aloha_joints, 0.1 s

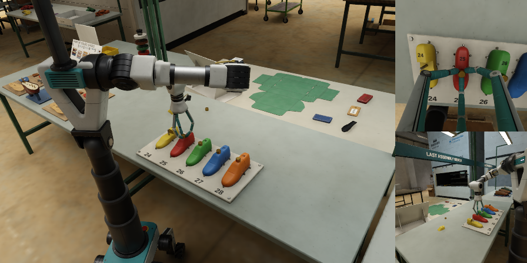R joints 38 83 -65 132 -113 75 15, 268 -304 83, 0 0 -100, -82 -58 0, 15, tips 0 -12 199, 13 8 199, -11 8 199. Torso joints 493. Base. Camera -930 -678 954, 80 20 -57, 18 -98 -10
[0.666, 1.451, -1.128, 2.296, -1.965, 1.305, 0.260, 0.09, 0.000, -0.012, 0.199, 0.013, 0.008, 0.199, -0.011, 0.008, 0.199, 0.493, 0.000, 0.000, 0.000]

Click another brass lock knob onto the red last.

[0.668, 1.451, -1.125, 2.296, -1.962, 1.309, 0.259, 0.00, 0.000, 0.001, 0.194, -0.007, -0.004, 0.190, 0.006, -0.002, 0.192, 0.493, 0.000, 0.000, 0.000]
